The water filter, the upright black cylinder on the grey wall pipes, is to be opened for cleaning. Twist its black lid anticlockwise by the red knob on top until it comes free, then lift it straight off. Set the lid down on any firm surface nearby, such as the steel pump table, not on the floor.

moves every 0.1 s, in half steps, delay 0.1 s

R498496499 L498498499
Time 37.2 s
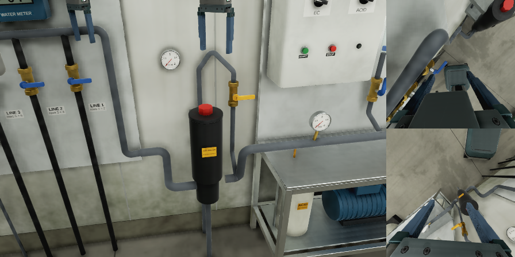C528 R513551472500600500421500562080e491488461 L398551533499600500579501438080e380488515

R497496512500514500500 L498498492
R496496530501536498500 L500498481
R495496551501560498500 L501498468
R492496568500578500500 L502498459
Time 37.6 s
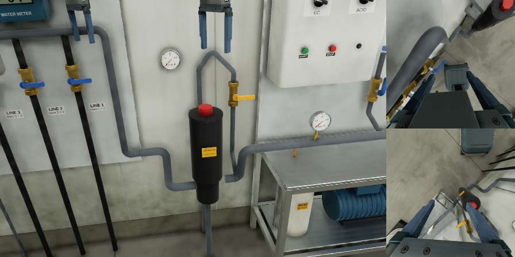C528 R513551477500600500434500575080e491488463 L398551530499600500579501438080e380488514

R491496576500588500500 L500498453
R492496579500592500500 L501498452
R493496577501592498500 L503498453
R493496577503592499500 L503498453
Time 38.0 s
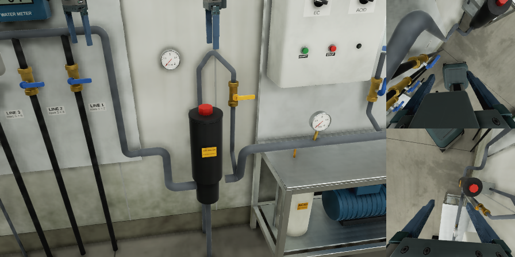C528 R512551493500600499492501600080e491488477 L399551520499600500579501438080e379488505

R491496576503592499500 L503498453
R491496576502592501500 L501498452
R493496577502592501500 L502498454
R492496579500592500500 L502498454
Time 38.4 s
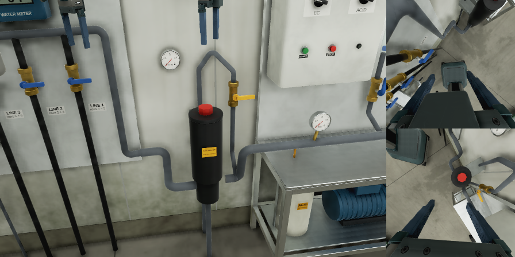C528 R511551510500600500556500583080e491488492 L400551510499600500579501438080e379488497

R493496577500592500500 L503498453
R491496576503592499500 L501498452
R493496566503580499500 L502498459
R493496550500562500500 L501498468
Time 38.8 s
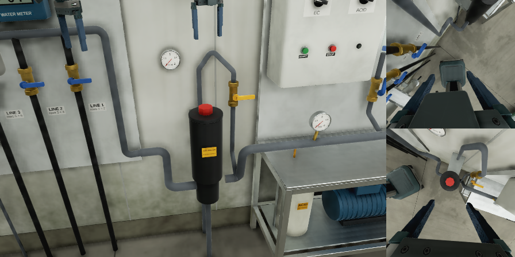C528 R510551527500600500595500530080e491488508 L401551501499600500579501438080e379488489

R496496530500538500500 L500498481
R497496512500516500500 L498498492
hold
hold
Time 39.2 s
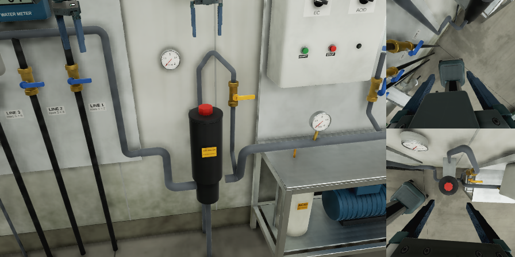C528 R509551532500600499600500507080e491488515 L401551498499600500579501438080e379488485

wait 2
R486496489
R476496478
R478496482
hold
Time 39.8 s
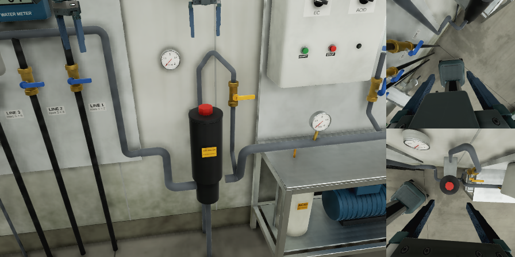C528 R507551530500600500600500507080e489488513 L401551498499600500579501438080e379488485

hold
hold
hold
hold
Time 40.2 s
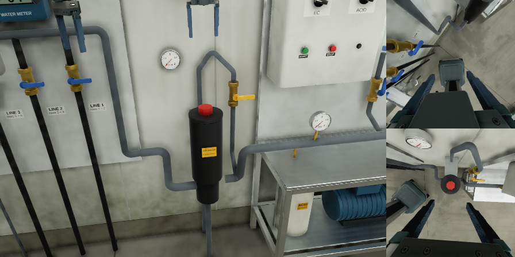C528 R506551530500600500600500507080e488488512 L401551498499600500579501438080e379488485

R497498498
R498504499e499508497 L498504499e500508500
R498514499e501516498 L498514499e500516500
R498522499e501526498 L498524499e500526500
R498530499e499534497 L498530499e500534500
R498538499e498540499 L497538498e500540500
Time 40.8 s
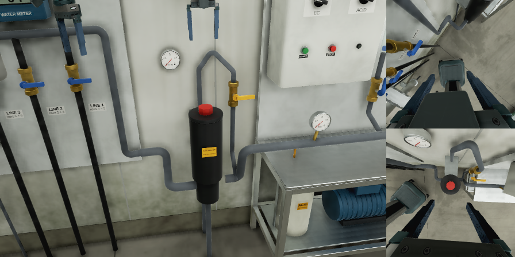C528 R506554529500600500600500507080e488491512 L401554498499600500579501438080e379491485

R498544499e498544499 L497546498e500544500
R497552498e498546499 L498552499e500546500
R497556498e498544499 L498556499e502544501
R498556499e500544500 L498556499e502544501
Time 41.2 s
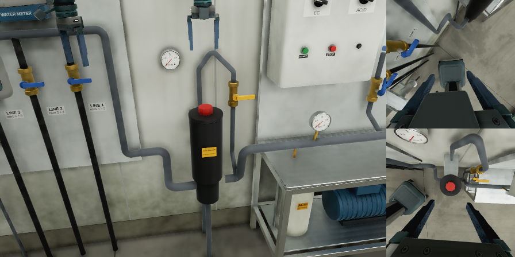C528 R506564529500600500600500507080e488501512 L401564497499600500579501438080e379501485

R498554499e500544500 L498554499e500544500
R498556499e500544500 L498556499e500544500
R498554499e500544500 L498556499e500544500
R498554499e500544500 L498556499e500544500
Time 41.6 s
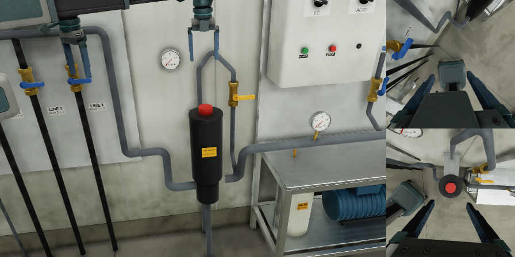C528 R506574529500600500600500507080e488511512 L401574498499600500579501438080e379511485

R498554499e498544499 L498556499e500544500
R498554499e498544499 L498556499e500544500
R498554499e498544499 L498556499e500544500
R498554499e498544499 L498556499e500544500
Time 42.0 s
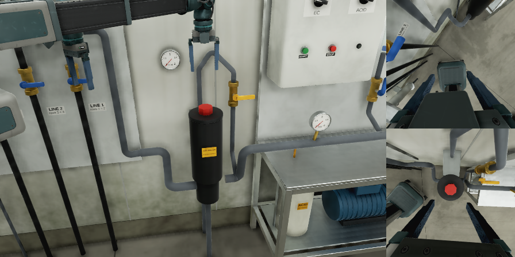C528 R506584529500600500600500507080e488521512 L401584498499600500579501438080e379521485

R498554499e498544499 L497556498e500544500
R498554499e498544499 L497556498e500544500
R498554499e498544499 L498556499e500544500
R498554499e498544499 L498556499e502544501
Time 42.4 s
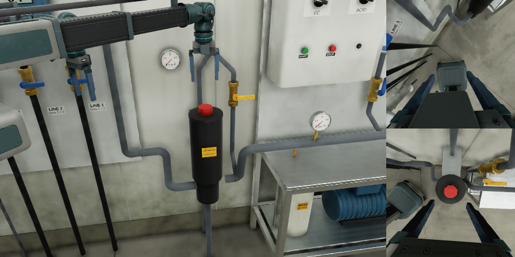C528 R506594529500600500600500507080e488531512 L401594497499600500579501438080e379531485

R498552499e498544499 L498554499e502544501
R497554498e498544499 L498556499e500544500
R497554498e498544499 L498556499e502544501
R498554499e500544500 L498554499e500544500
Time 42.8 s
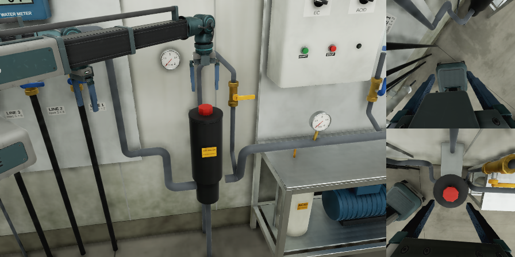C528 R506604529500600500600500507080e488541512 L401604497499600500579501438080e379541485

R498554499e500544500 L498556499e500544500
R498554499e500544500 L498554499e500544500
R498552499e500544500 L498554499e500544500
R498552499e500544500 L498552499e500544500
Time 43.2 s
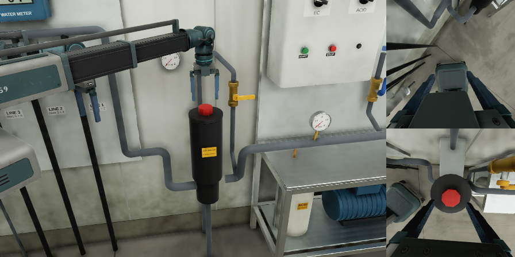C528 R506614529500600500600500507080e488551512 L401614497499600500579501438080e379551485

R498546499e500544500 L498548499e500544500
R498540499e500544500 L498540499e500544500
R498528499e500532500 L498528499e500532500
R498514499e500518500 L498514499e500518500
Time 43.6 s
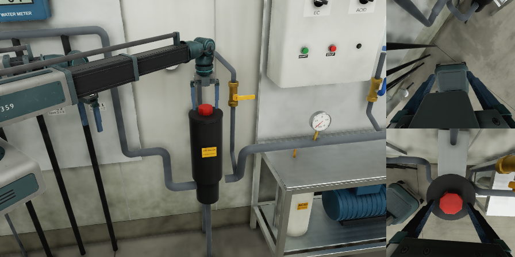C528 R506624529500600500600500507080e488561512 L401623497499600500579501438080e379561485

L498504499
L498498499
hold
hold
R501496503501500498492
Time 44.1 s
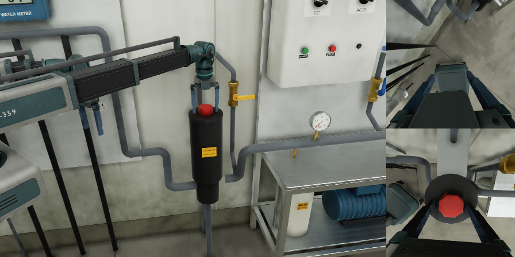C528 R506626529500600500600500507080e488563512 L401626497499600500579501438080e379563485

R501496503501500498460
R499496502500500500460
R500496500500500500460
R500496500500500500460
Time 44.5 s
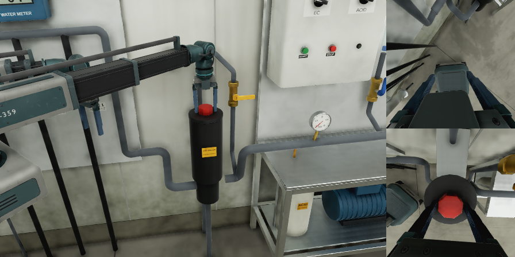C528 R506626530500600500600500507060e488563513 L401626497499600500579501438080e379563485

R500496500500500500490
R500496500500500500490
R500496500500498500490
R500496500500482500500
R500496500500462500500
R500496500500440500500
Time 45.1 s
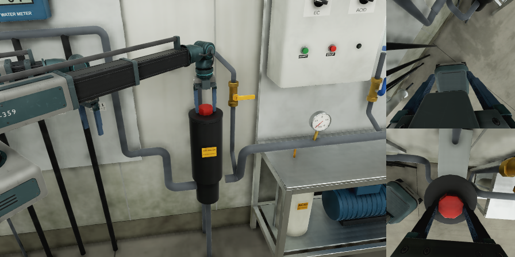C528 R506626530500600500599500514059e488563513 L401626497499600500579501438080e379563485

R500496500500420500500
R500496500500404500500
R498496499500396500500
R498496499500392500500
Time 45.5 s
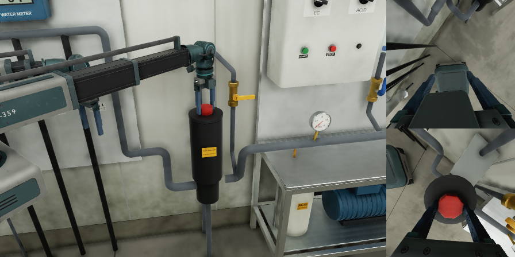C528 R506626530500600500573500568059e489563513 L401626497499600500579501438080e379563485

R498496499500390500509
R498498499498390499500
R498498499498390499500
R497498498498390499500
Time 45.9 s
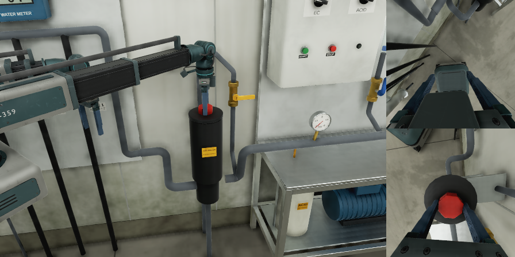C528 R507626530500600500501500600059e489563513 L401626497499600500579501438080e379563485

R498498496500390500500
R498498496500390500500
R498498496498390499500
R498498496498390499500
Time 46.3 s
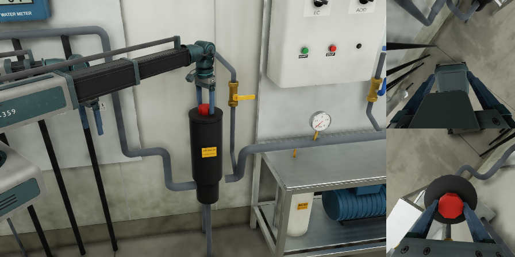C528 R506626530500600501428500570060e489563513 L401626497499600500579501438080e379563485

R499498495498392499507
R499498495498390499500
R500498496498390499500
R500498496498390499500
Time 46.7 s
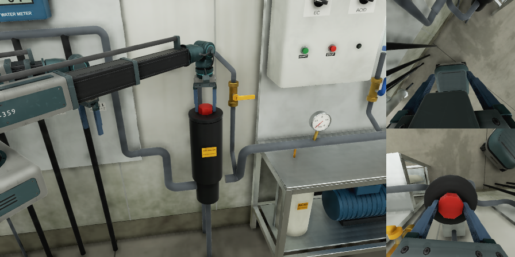C528 R506626530500600500400500496060e489563513 L401626497499600500579501438080e379563485

R500498496498390499500
R500498496498390499500
R500498496498392499500
R502498497500392500500
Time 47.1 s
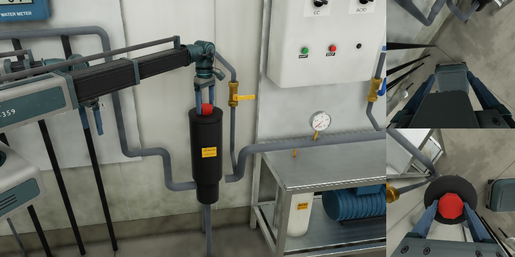C528 R506626530500600500434500425059e489563513 L401626497499600500579501438080e379563485

R502498497500390500500
R502498497501390498500
R502498497499392497500
R502498497498404499500
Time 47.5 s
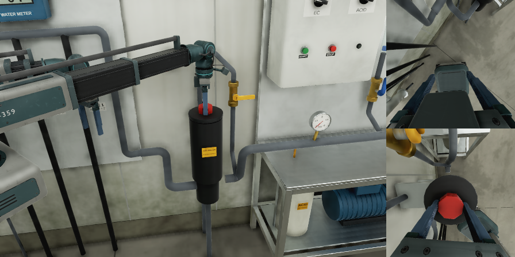C528 R506626530500600500508500400060e489563513 L401626497499600500579501438080e379563485

R501498498500420500520
R501498498500452500500
hold
hold
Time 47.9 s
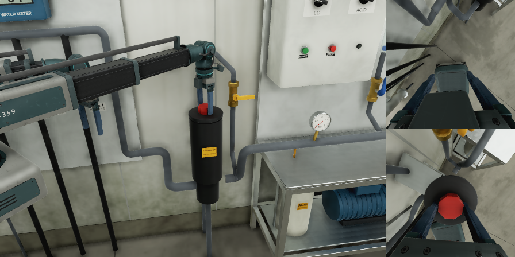C528 R506626530500600500553500415065e489563513 L401626497499600500579501438080e379563485

hold
hold
R497496498501500498500
R498496499505498491500
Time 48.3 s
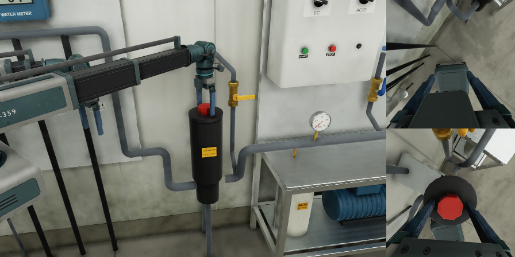C528 R507626530500600500553500415080e489563513 L401626497499600500579501438080e379563485

R500494500511498481500
R502488501518498474500
R502482501522498467500
R502474501525498463500
